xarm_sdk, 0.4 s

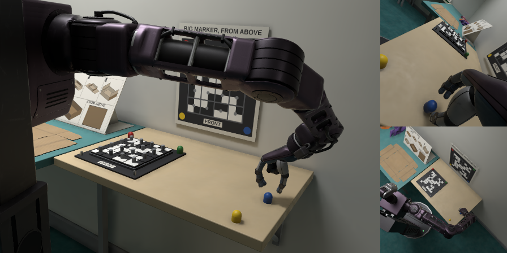R 281 -510 46, 0 0 -100, 49 87 0, 33, tips 12 16 105, 20 62 105, 5 62 105, -8 34 55, -18 33 50. Base. Camera -483 -465 404, 94 21 -28, 23 -97 6
arm.set_servo_cartesian([281.3, -510.3, 46.4, -179.8, 0.2, 150.6])
arm.set_gripper_position(353)
arm.move_thumb(12.4, 16.2, 104.8)
arm.move_index(19.9, 62.4, 105.3)
arm.move_middle(4.8, 62.1, 105.4)
arm.move_ring(-7.9, 34.1, 55.0)
arm.move_little(-17.8, 33.0, 50.0)
base.move(0.0, 0.0, 0.0)

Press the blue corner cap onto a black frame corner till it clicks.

arm.set_servo_cartesian([282.2, -508.6, 46.3, -180.0, 0.2, 150.7])
arm.move_thumb(12.3, 15.8, 104.8)
arm.move_index(19.8, 62.5, 105.3)
arm.move_middle(4.7, 62.9, 105.0)
arm.move_ring(-8.0, 34.1, 55.1)
arm.move_little(-17.7, 33.1, 50.1)
base.move(0.1, -0.1, 0.0)
